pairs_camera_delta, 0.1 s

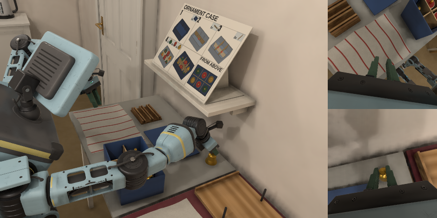R 218 182 1159, 49 56 67, 47 48 -74, 20. L -318 -26 1262, 31 89 34, -36 44 -82, 22. Base. Camera 1587, 7 -85 -52

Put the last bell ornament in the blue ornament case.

R: position x=+0 y=+0 z=+0 grip=-20 | L: position x=+0 y=+0 z=+0 | base forward=+0 left=+0 turn_left=+0.0
